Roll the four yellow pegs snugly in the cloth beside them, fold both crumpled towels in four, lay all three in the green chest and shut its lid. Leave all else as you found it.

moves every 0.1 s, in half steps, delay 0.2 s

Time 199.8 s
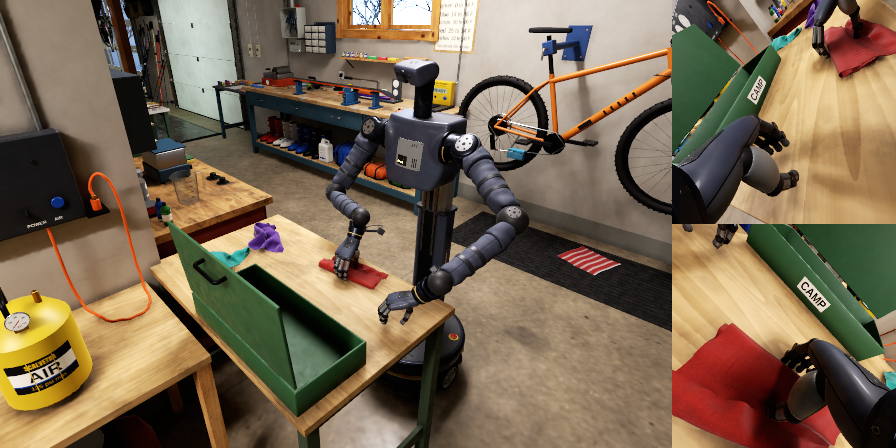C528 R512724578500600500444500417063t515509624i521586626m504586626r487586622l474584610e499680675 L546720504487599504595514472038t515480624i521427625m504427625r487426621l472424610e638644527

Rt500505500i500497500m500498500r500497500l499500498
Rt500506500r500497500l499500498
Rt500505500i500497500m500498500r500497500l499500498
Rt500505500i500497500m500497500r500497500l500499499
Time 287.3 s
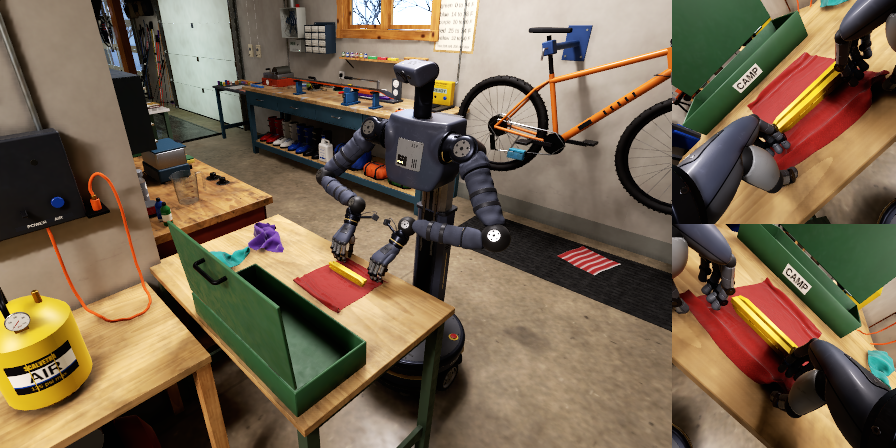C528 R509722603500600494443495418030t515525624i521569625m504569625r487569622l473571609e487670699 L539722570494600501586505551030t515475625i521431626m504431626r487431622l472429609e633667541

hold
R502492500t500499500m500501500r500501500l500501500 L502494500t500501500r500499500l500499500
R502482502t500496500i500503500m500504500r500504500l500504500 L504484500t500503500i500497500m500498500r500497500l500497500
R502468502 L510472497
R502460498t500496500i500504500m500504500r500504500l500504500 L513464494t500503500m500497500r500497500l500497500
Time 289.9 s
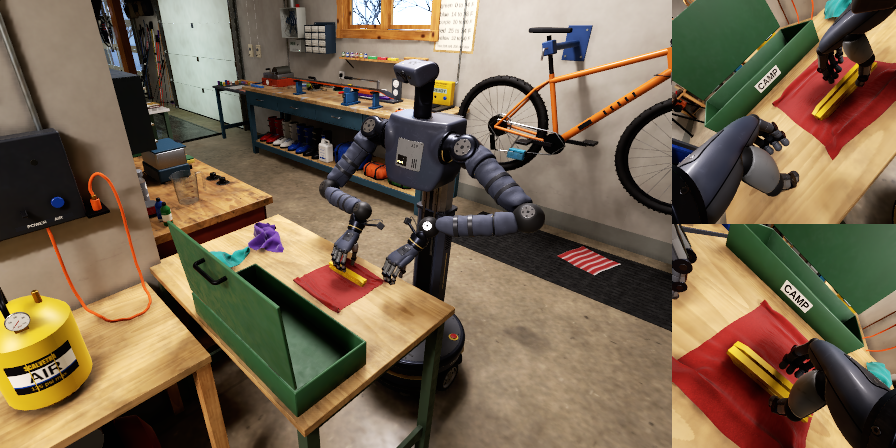C528 R510718579497600497435496424043t515518624i521576625m504576625r487576622l472578610e492675672 L551710550492600504591506542041t515481625i521426626m504425626r487425622l472423609e652644532

R500524500t500502500m500498500
R500516502t500505500i500497500
R500510502t500499500i500499500m500499500
R500504500
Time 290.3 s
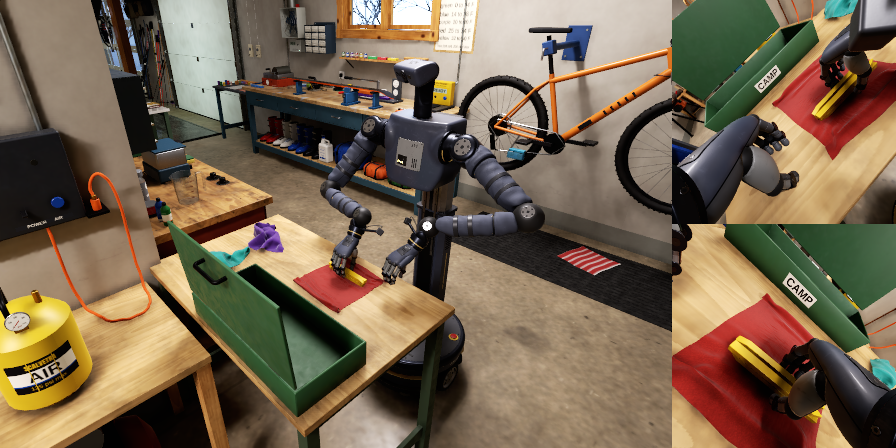C528 R510724579497600497435496424037t515521624i521574625m504574625r487574622l472576610e493676673 L551710550492600504591506542041t515481625i521426626m504425626r487425622l472423609e652644532

hold
Rt500498500
Rt500498500
Rt500501500i500497500m500498500r500497500l500497500
R500502500t501504500i500498500m500499500r500494500l500494500
R500502500498502500500t501510498i500496499m500498499
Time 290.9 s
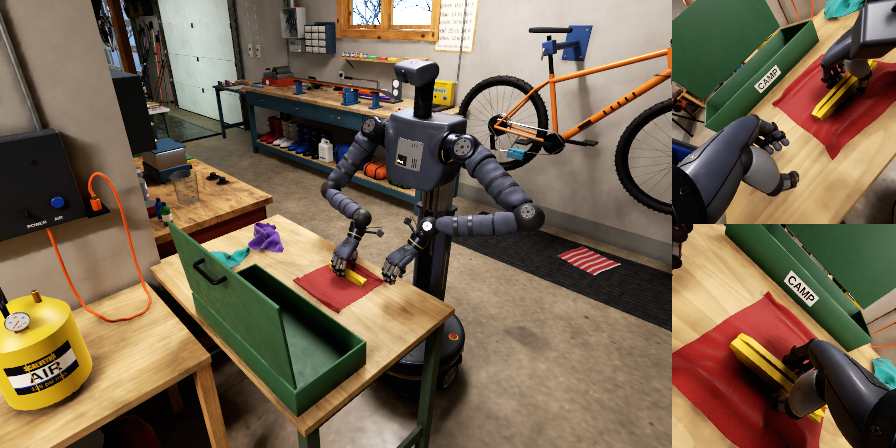C528 R510724578497600497435496424037t515521624i521573625m504573625r487574622l472576610e493676673 L551710550492600504591506542041t515481625i521426626m504425626r487425622l472423609e652644532

Rt501514497i500494499m500496499r500496500l500496500
Rt501512497i500494499
Ri500495500m500497500r500498500l500498500
Rt501507499i500494499m500498500r500498500l500498500
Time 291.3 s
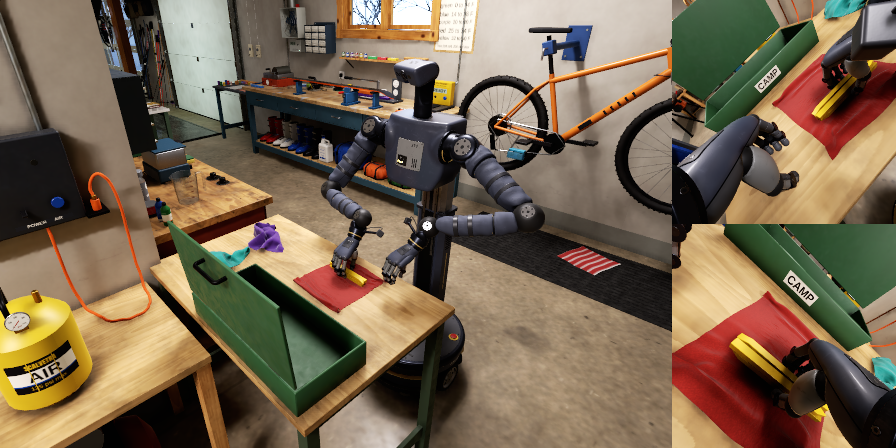C528 R510725578497600496434495425023t516531622i521569625m504569624r487568622l472570610e494676673 L551710550492600504591506542041t515481625i521426626m504425626r487425622l472423609e652644532

Rm500497500r500498500
Rt501508499i499493499r500497500l500498500
Rm500497500l500498500
Rt501509498i500493499r500497499l500498500
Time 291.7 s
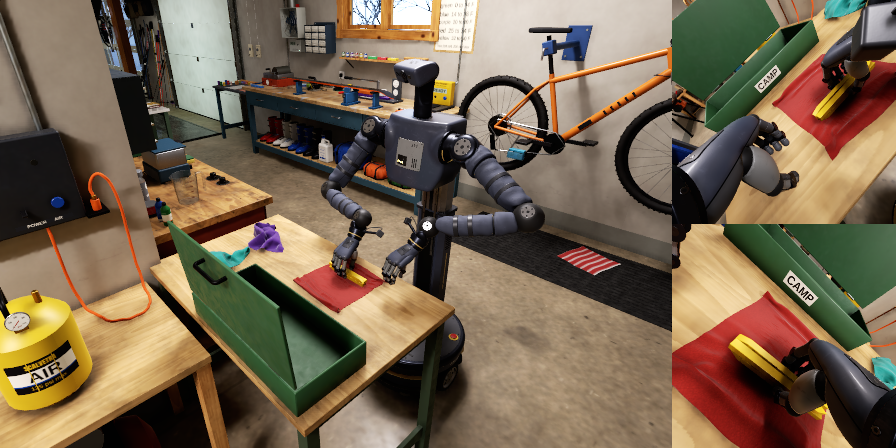C528 R510724578497600496434495425022t516531623i521569625m504568625r487567622l472568610e494676673 L551710550492600504591506542041t515481625i521426626m504425626r487425622l472423609e652644532

Rm500496500l500497500
Rt500507499i500494499
R500500500t500509498i500493499m500497499
R500498500t501512497i499492498m500496499
R500498500i500491498l500499500
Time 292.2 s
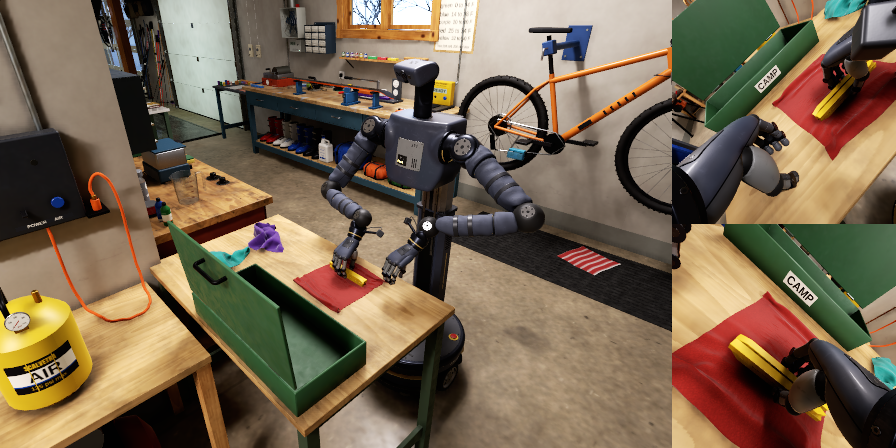C528 R510724578497600496434495425022t516530624i521567625m504566625r487565622l472564610e494676673 L551710550492600504591506542041t515481625i521426626m504425626r487425622l472423609e652644532

R500496498m500496499
R498494496t501513496i500491498
R497494492
R497496492
hold
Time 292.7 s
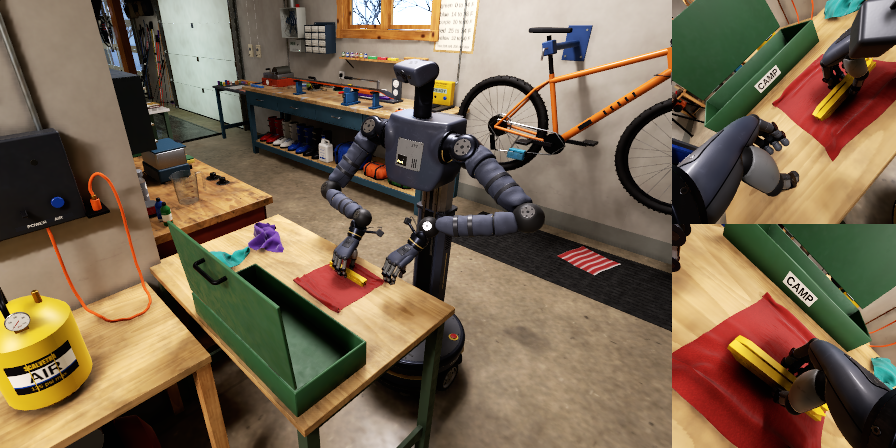C528 R509723578497600496434495425021t516530624i521567626m504566625r487565621l472563610e493676672 L551710550492600504591506542041t515481625i521426626m504425626r487425622l472423609e652644532

hold
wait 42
R500500498
R498498496
R497498492
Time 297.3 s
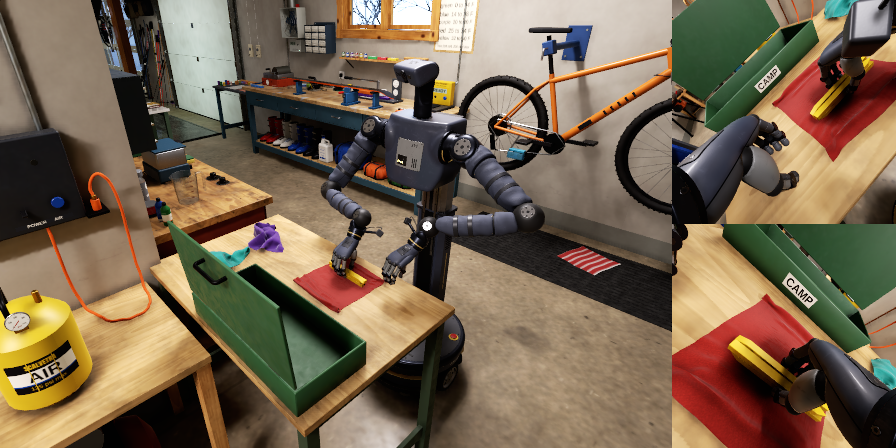C528 R509723577497600496434495425021t516530624i521567626m504566625r487565621l472563610e493676672 L551710550492600504591506542041t515481625i521426626m504425626r487425622l472423609e652644532

R495498489500498500500
R495500489
R495500489
R495502490
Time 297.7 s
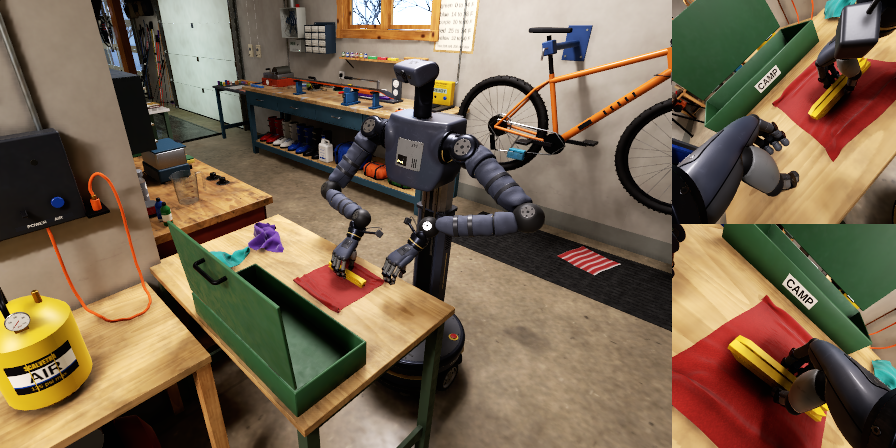C528 R508723575497600496435495424021t516530624i521567626m504566625r487565621l472563610e493676670 L551710550492600504591506542041t515481625i521426626m504425626r487425622l472423609e652644532

R495504492
R498504496
R500504498
hold
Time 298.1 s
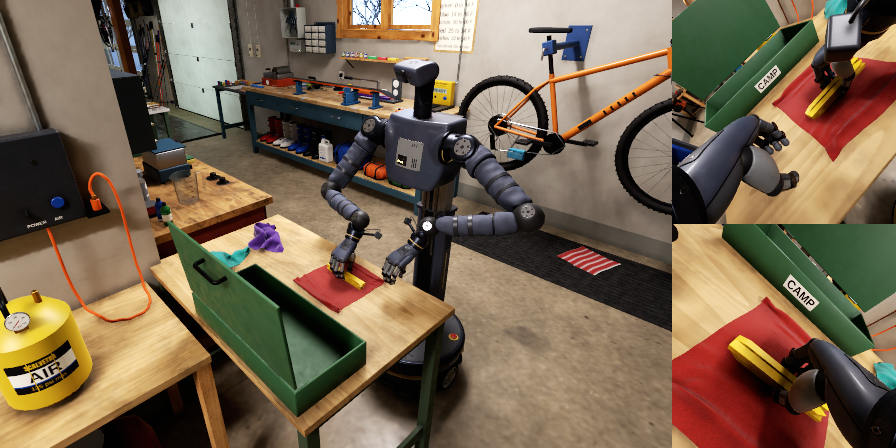C528 R507724573497600496435495424021t516530624i521567626m504566625r487565621l472563610e494676669 L551710550492600504591506542041t515481625i521426626m504425626r487425622l472423609e652644532

R500500500m500496499l501499500
hold
hold
hold
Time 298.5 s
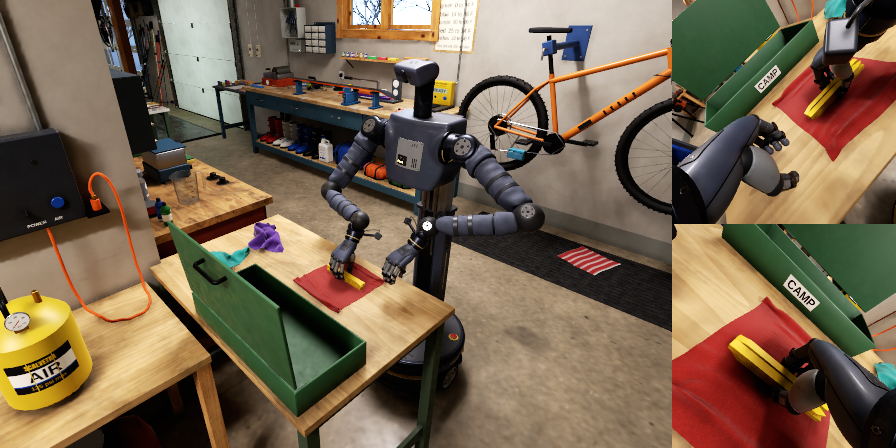C528 R507724573497600496435495424021t516530624i521567626m504566625r487565621l473563610e494676669 L551710550492600504591506542041t515481625i521426626m504425626r487425622l472423609e652644532

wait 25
R500502500502498500500t500511497i499492498
Rt500505499i500497499m500498499r500499500
R500502500502500500500t500499500i500501500m500501500r500501500l500501500
Rt500498500i500502500m500502500r500502500l500502500
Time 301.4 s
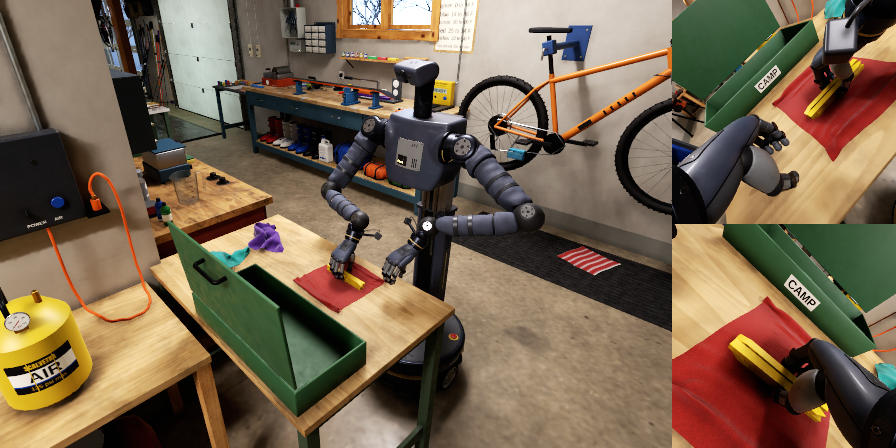C528 R507724573497600497435496424022t516530624i521568625m504566625r487565622l473563610e494676669 L551710550492600504591506542041t515481625i521426626m504425626r487425622l472423609e652644532

Rt500498500i500502500m500502500r500503500l500503500
Rt500499500i501500500r500501500l500501500
Rt500497500i500503500m500503500r500503500l500503500
Rt500496500
Rt500495500i500502500
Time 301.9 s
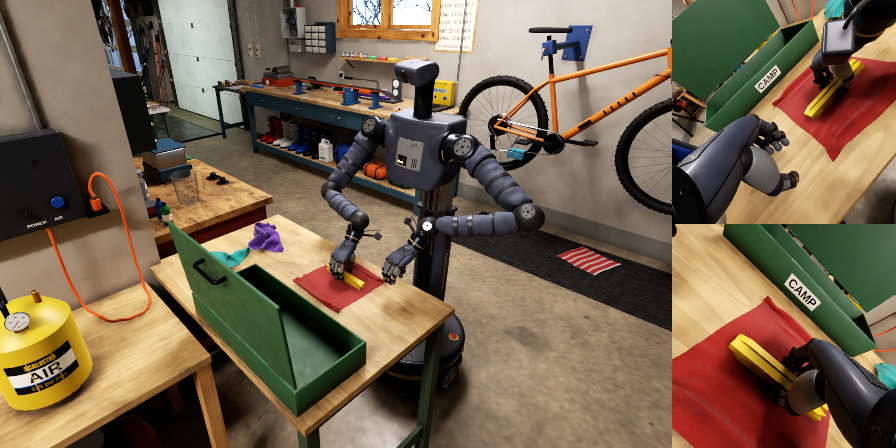C528 R507724573497600497435496424025t516529624i522570626m504568625r487567622l473565610e494676669 L551710550492600504591506542041t515481625i521426626m504425626r487425622l472423609e652644532

Rt500491501i500502500m500503500r500505500l500510500
R500500500t499490501m500503500
R500498500t499491501l500507499
Rt499492501
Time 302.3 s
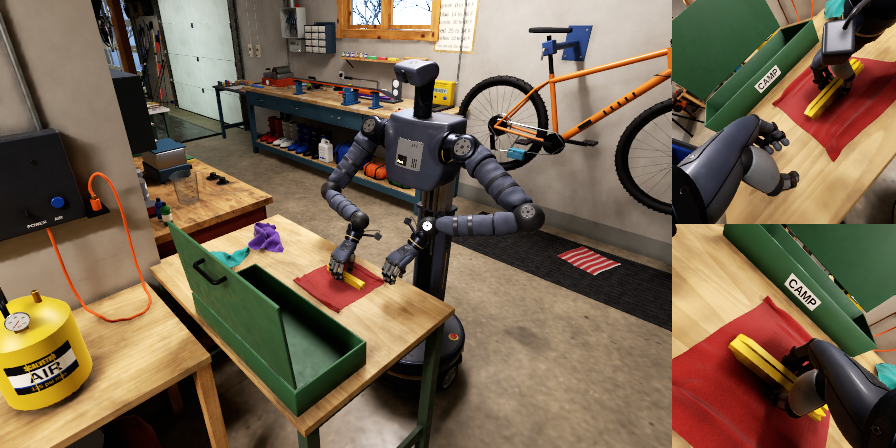C528 R507724573497600497435496424034t516524624i521573626m503572626r487572622l473572610e494676669 L551710550492600504591506542041t515481625i521426626m504425626r487425622l472423609e652644532

Rt500494500i500501500m501501500r500502500l500501500
R500498500l500501500
R500496500m500501500
Rt500501500
